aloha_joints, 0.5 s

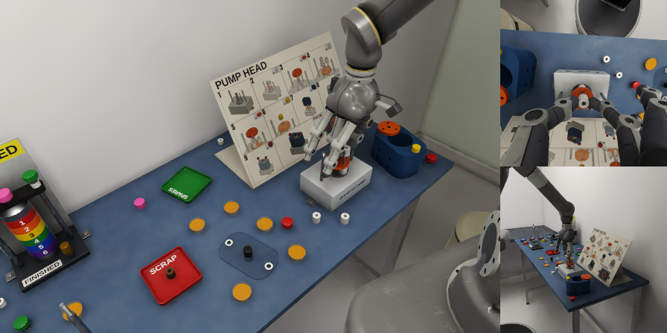R joints 45 32 38 116 -38 49 -111, 524 -92 151, -2 5 -100, -29 96 5, 15, tips 0 -20 175, 30 100 174, 0 18 178, -30 100 174. Torso joints 857. Base. Camera -13 329 703, 70 -23 -68, -37 -92 -7
[0.779, 0.553, 0.666, 2.020, -0.657, 0.863, -1.944, 0.10, 0.000, -0.020, 0.175, 0.030, 0.100, 0.174, 0.000, 0.018, 0.178, -0.030, 0.100, 0.174, 0.857, 0.000, 0.000, 0.000]

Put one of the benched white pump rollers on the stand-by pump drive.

[0.767, 0.574, 0.651, 2.020, -0.668, 0.841, -1.926, 0.00, 0.000, -0.015, 0.174, 0.030, 0.097, 0.175, 0.000, 0.010, 0.176, -0.030, 0.097, 0.175, 0.857, 0.000, 0.000, 0.000]
